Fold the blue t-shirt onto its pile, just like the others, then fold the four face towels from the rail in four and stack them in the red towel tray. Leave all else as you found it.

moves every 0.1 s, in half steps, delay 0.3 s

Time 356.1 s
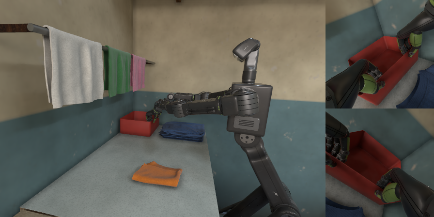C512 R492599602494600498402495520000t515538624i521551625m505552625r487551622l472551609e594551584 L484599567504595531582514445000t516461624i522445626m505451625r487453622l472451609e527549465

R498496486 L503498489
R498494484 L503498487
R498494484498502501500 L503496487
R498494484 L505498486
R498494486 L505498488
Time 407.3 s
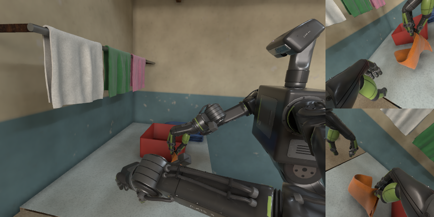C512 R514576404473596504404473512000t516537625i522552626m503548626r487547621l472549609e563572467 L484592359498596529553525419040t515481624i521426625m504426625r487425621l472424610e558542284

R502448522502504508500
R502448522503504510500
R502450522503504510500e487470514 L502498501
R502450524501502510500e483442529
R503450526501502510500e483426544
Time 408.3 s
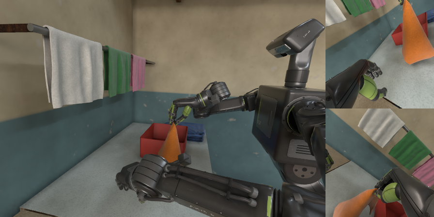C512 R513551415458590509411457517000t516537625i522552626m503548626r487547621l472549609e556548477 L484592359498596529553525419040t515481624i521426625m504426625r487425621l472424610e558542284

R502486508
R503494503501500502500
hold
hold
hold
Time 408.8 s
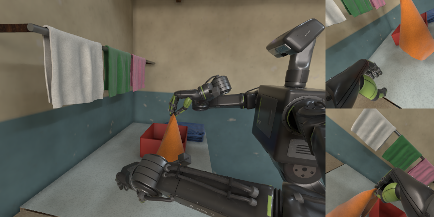C512 R512545418455589510413454518000t516537625i522552626m503548626r487547621l472549609e556543480 L484592358498596529553525419040t515481624i521426625m504426625r487425621l472424610e558542284

hold
hold
hold
hold
hold
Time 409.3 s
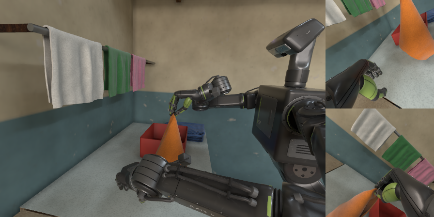C512 R513545418454588510414453518000t516537625i522552626m503548626r487547621l472549609e556543480 L484592358498596529553525419040t515481624i521426625m504426625r487425621l472424610e558542284

hold
hold
hold
hold
hold
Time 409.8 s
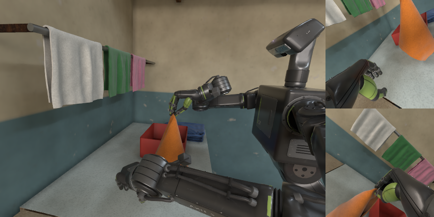C512 R513545418454588510414453518000t516537625i522552626m503548626r487547621l472549609e556543480 L484592358498596529553525419040t515481624i521426625m504426625r487425621l472424610e558542284

hold
hold
hold
hold
hold
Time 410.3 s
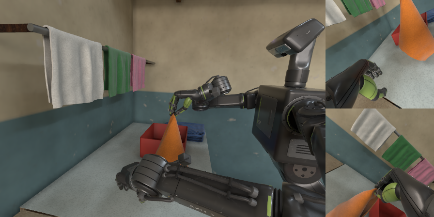C512 R513545418454588510414453518000t516537625i522552626m503548626r487547621l472549609e556543480 L484592358498596529553525419040t515481624i521426625m504426625r487425621l472424610e558542284

hold
hold
hold
hold
hold
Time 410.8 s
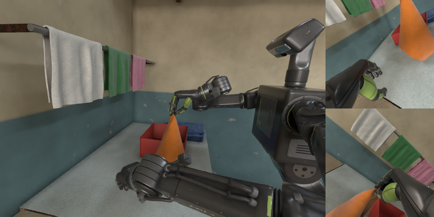C512 R513545418454588510414453518000t516537625i522552626m503548626r487547621l472549609e556543480 L484592358498596529553525419040t515481624i521426625m504426625r487425621l472424610e558542284

hold
hold
hold
hold
hold
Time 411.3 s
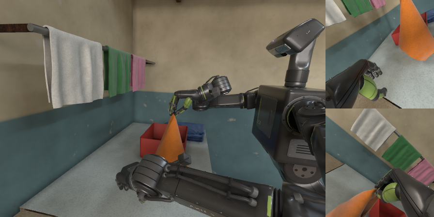C512 R513545418454588510414453518000t516537625i522552626m503548626r487547621l472549609e556543480 L484592358498596529553525419040t515481624i521426625m504426625r487425621l472424610e558542284

hold
hold
hold
hold
hold
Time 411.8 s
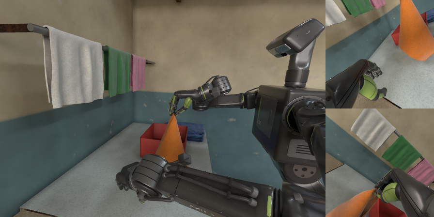C512 R513545418454588510414453518000t516537625i522552626m503548626r487547621l472549609e556543480 L484592358498596529553525419040t515481624i521426625m504426625r487425621l472424610e558542284

hold
hold
hold
hold
hold
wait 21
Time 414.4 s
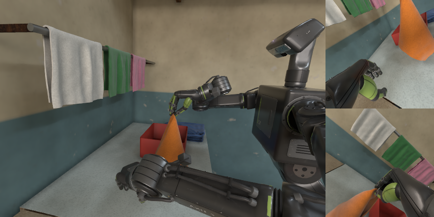C512 R513545418454588510414453518000t516537625i522552626m503548626r487547621l472549609e556543480 L484592358498596529553525419040t515481624i521426625m504426625r487425621l472424610e558542284

hold
hold
hold
hold
hold
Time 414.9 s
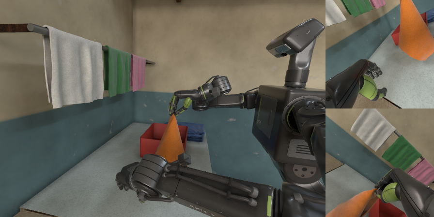C512 R513545418454588510414453518000t516537625i522552626m503549626r487547621l472549609e556543480 L484592358498596529553525419040t515481624i521426625m504426625r487425621l472424610e558542284

hold
hold
hold
hold
hold
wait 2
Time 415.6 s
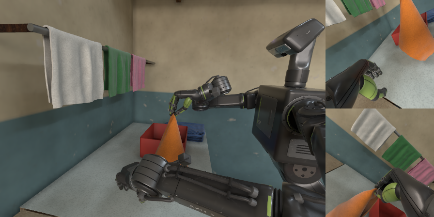C512 R513545418454588510414453518000t516537625i522552626m503549626r487547621l472549609e556543480 L484592358498596529553525419040t515481624i521426625m504426625r487425621l472424610e558542284

hold
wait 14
R503498503500496500500e502494508 L503496503502500499500t500505500i500495500m500495500r500495500l500494500
R503498503500490500500e506488521 L504496507503500497500
R503496505500486500500e509484527 L505496511504498493500
R503494505499482498500 L506496515504498491500
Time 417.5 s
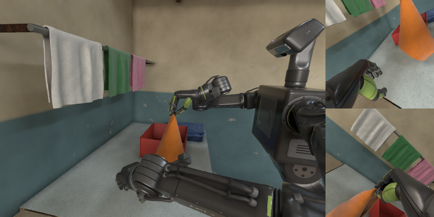C512 R513545418454588510413453518000t516537625i522552626m503549626r487547621l472549609e557542481 L484592358498596529553525419040t515481624i521426625m504426625r487425621l472423610e558542284

R503494505499480498500 L507496517506498490500
R503496505499476498500 L507496517506498490500
R503496505500474500500e520504536 L507494517508496490500
R504496507498476501500 L507494519508496490500
R504494507498476499500 L507496519506498490500
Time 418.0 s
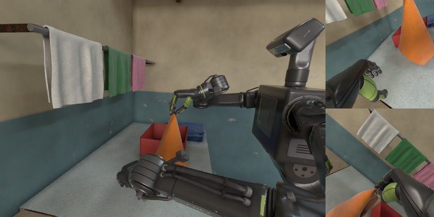C512 R513544419454589503411454504000t516537625i522552626m503548626r487547621l472549609e560542489 L485592362505594533556525421049t514485624i521421625m504421625r487421621l472418610e556543285

R503496505499476498500 L507496519505498488500
R503496505500476500500e519518524 L507494517507498488500
R503496505500476500500 L507496517508498490500
R502494506499476498500 L507496519506496490500
R502494506499476498500 L507494519506496490500
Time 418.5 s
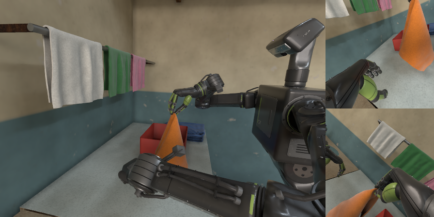C512 R513544420456589491413455481000t517537625i522552626m503548626r487547621l472549609e566544498 L486591367515591540561523424049t514485624i521421625m504421625r487421621l472418610e554544287

R503496505500476500500 L507496519507498488500
R503496505500476500500 L507496519507498488500
R502496508499476498500 L507496519508498490500
R502494506499476498500 L507496517506498490500
R503494505499476498500 L507496517505496488500
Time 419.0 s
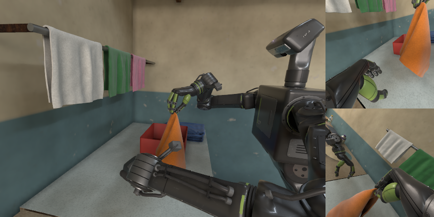C512 R513543420460590483418456463000t517537625i522552626m503548626r487547621l472549609e571546504 L488591372522586546565522427049t514485624i521421625m504421625r487421621l472418610e552546289

R503496505500476500500 L507496517507496488500
R502496506498478501500 L509496516506498490500
R501496504498480499500 L508496514506498492500
R503496503499484498500 L506496513505498495500
R503496503500488500500 L505498509503500495500
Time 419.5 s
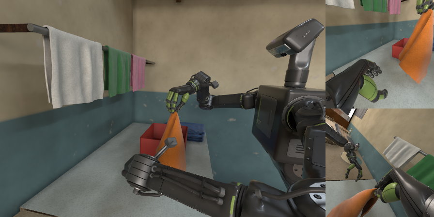C512 R513543421466590475428457446000t517537625i522553626m503547626r487547621l472549609e574547508 L489590376530580551569519430049t514485624i521421625m504421625r487421621l472418610e551547290

L503498505501500498500
hold
hold
hold
hold
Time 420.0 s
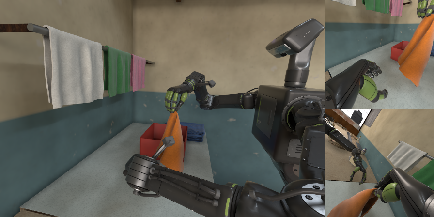C512 R513542421469590471434457438000t518537625i522553626m503547626r487547621l472549609e575547509 L490590379533577554571518432049t514485624i521421625m504421625r487421621l472418610e550548291

hold
hold
hold
hold
hold
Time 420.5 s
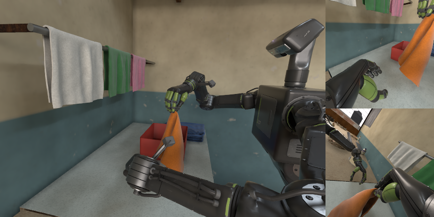C512 R513542421469590471434457438000t518537625i522553626m503547626r487547621l472549609e575547509 L490590379533577554571518432049t514485624i521421625m504421625r487421621l472418610e550548291

hold
hold
hold
hold
hold
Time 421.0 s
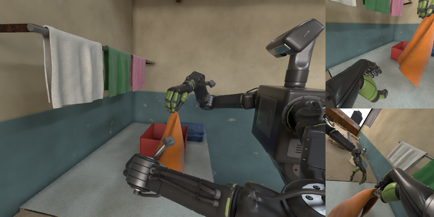C512 R513542421469590471434457438000t518537625i522553626m503547626r487547621l472549609e575547509 L490590379533577554571518432049t514485624i521421625m504421625r487421621l472418610e550548291

hold
hold
hold
hold
hold
hold
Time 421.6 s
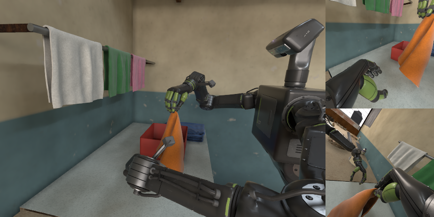C512 R513542421469590471434457438000t518537625i522553626m503547626r487547621l472549609e575547509 L490590379533577554571518432049t514485624i521421625m504421625r487421621l472418610e550548291

hold
hold
hold
hold
hold
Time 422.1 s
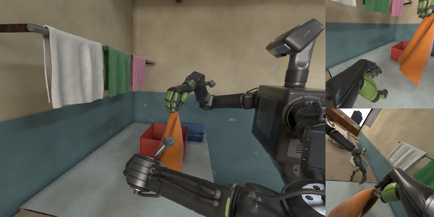C512 R513542421469590471434457438000t518537625i522553626m503547626r487547621l472549609e575547509 L490590379533577554571518432049t514485624i521421625m504421625r487421621l472418610e550548291

hold
hold
hold
hold
hold
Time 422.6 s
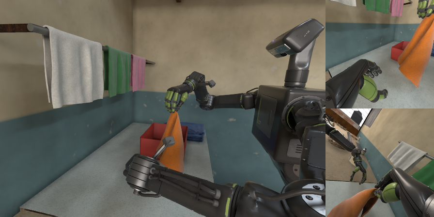C512 R513542421469590471434457438000t518537625i522553626m503547626r487547621l472549609e575547509 L490590379533577554571518432049t514485624i521421625m504421625r487421621l472418610e550548291

hold
hold
hold
hold
hold
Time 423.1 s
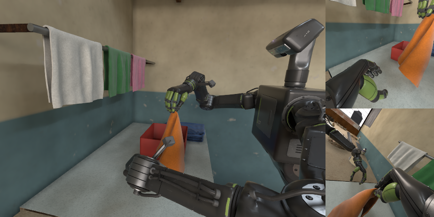C512 R513542421469590471434457438000t518537625i522553626m503547626r487547621l472549609e575547509 L490590379533577554571518432049t514485624i521421625m504421625r487421621l472418610e550548291

hold
hold
hold
L502496501t501497500i500501500m500501500r500501500
L498494507498504499500t501495500i500502500r500504500l500504500
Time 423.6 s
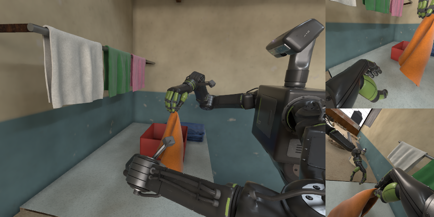C512 R513542421469590471434457438000t518537625i522553626m503547626r487547621l472549609e575547509 L490590379533577554571518432049t514485624i521421625m504421625r487421621l472418610e550548291

L493494514496510499500t501487499i500506500m500503500
L490494523495516497500t500497500i500502500m500501500
L489492530493520496500t500490498i500506499m500504499
L488490534493522496500t500505500i500499500m500502500
L489490538493524496500i500499500e451492563
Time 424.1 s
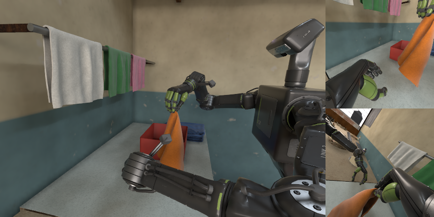C512 R513542421469591471434457438000t518537625i522553626m503547626r487547621l472549609e575547509 L488589381538578550566515427037t515476624i521425625m504423625r487424621l472422610e546549295

L494492541490526494500
L497492542490526494500
L501494541491526496500
L505494540491526496500
L511496541491524496500
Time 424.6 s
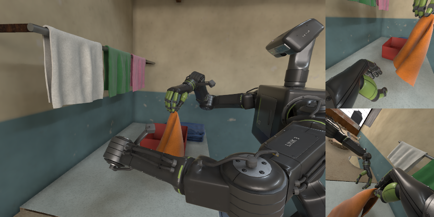C512 R513542421469591471434457438000t518537625i522553626m503547626r487547621l472549609e575547509 L486588391552579533548506412041t515481624i521425625m504425625r487424621l472422610e534547312

L515498541489522497500
L517498541487520497500
L522498542487520497500
L525500539489518497500
L526502534491516498500
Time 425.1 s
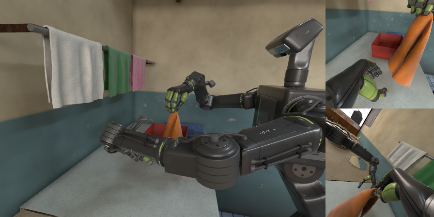C512 R513542421469591471434457438000t518537625i522553626m503547626r487547621l472549609e575547509 L488588401560579513527495404041t515481624i521425625m504425625r487424621l472422610e527545330

L522500527494512500500
L515498519494508500500
L509498510
hold
L504498499
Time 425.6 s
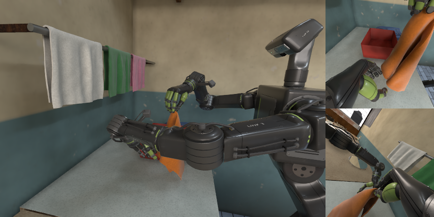C512 R513542421469590471434457438000t518537625i522553626m503547626r487547621l472549609e575547509 L493588409562578498514486402041t515481624i521425625m504425625r487424621l472422610e525544341

hold
hold
hold
hold
hold
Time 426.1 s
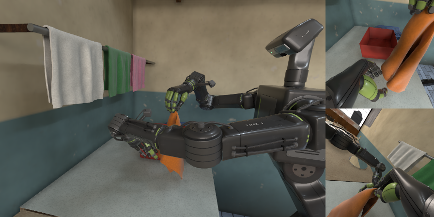C512 R513542421469590471434457438000t518537625i522553626m503547626r487547621l472549609e575547509 L494588409562578498514486402041t515481624i521425625m504425625r487424621l472422610e525544341

hold
hold
hold
hold
hold
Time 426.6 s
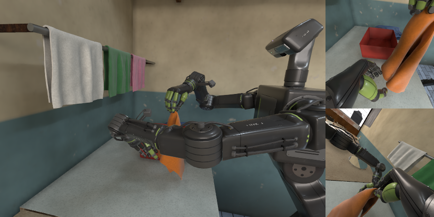C512 R513542421469590471434457438000t518537625i522553626m503547626r487547621l472549609e575547509 L494588409562578498514486402041t515481624i521425625m504425625r487424621l472422610e525544341

hold
hold
hold
hold
hold
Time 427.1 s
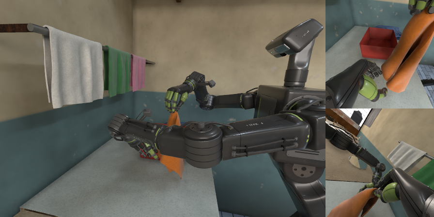C512 R513542421469590471434457438000t518537625i522553626m503547625r487547621l472549609e575547509 L494588409562578498514486402041t515481624i521425625m504425625r487424621l472422610e525544341

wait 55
L506498498
L512500497
L515500496e499498490
L519500495e498494486
L521500494500500500500e504504482
L523502494e504506482
L525504493
L525502493
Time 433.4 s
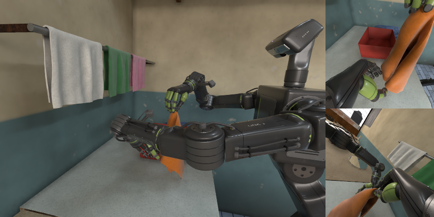C512 R513542421469590471434457438000t518537625i522553626m503547625r487547621l472549609e575547509 L497589408562578497514486402041t515481624i521425625m504425625r487424621l472422610e525544336

L523502494
L519500495
L515500496
L512500499
L508500498
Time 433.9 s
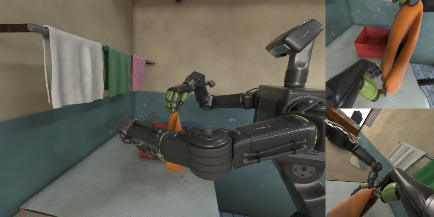C512 R513542421469590471434457438000t518537625i522553626m503547625r487547621l472549609e575547509 L503590407562578498514486402041t515481624i521425625m504425625r487424621l472422610e527545330

hold
hold
hold
hold
hold
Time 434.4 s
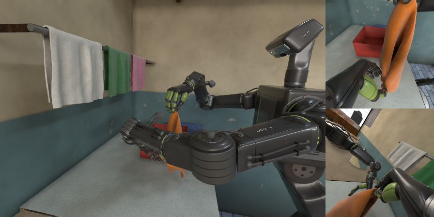C512 R513542421469590471434457438000t518537625i522553626m503547625r487547621l472549609e575547509 L504590406563578498514486402041t515481624i521425625m504425625r487424621l472422610e527545329

L504498499
hold
hold
hold
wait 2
Lt500498500i500503500m500503500r500503500l500502500
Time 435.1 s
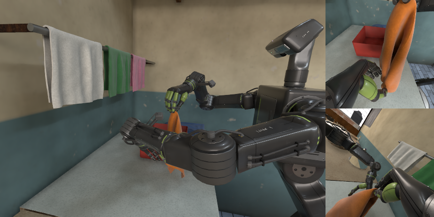C512 R513542421469590471434457438000t518537625i522553626m503547625r487547621l472549609e575547509 L505590406563578498514486402041t515481624i521425625m504425625r487424621l472422610e527545329

Lt500496500i500504500m500504500r500505500l500504500
Li500504500m500504500
Lt500497500i500504500m500504500r500504500l501504500
Lt500497500i500504500m500504500r500504500l501504500
Li500504500m500504500r500504500l500504500
Lt499497500i500504500m500504500r500504500l500504500
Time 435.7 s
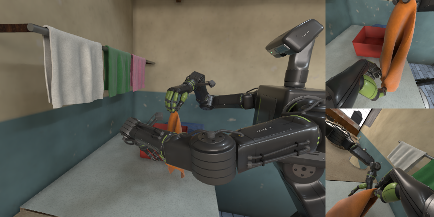C512 R513542421469590471434457438000t518537625i522553626m503547625r487547621l472549609e575547509 L505590406563578498514486402033t515477624i521429625m504430625r487430621l472426610e527545329

Lt499497500i500504500m500504500r500504500l500505500
Lt500497500i500504500m500504500r500504500l500505500
Lt500497500i500504500m500504500r500504500l500506500
Lt500497500i500505500m500504500r500504500l500506500
Lt500497500i500505500m500504500r500504500l500506500
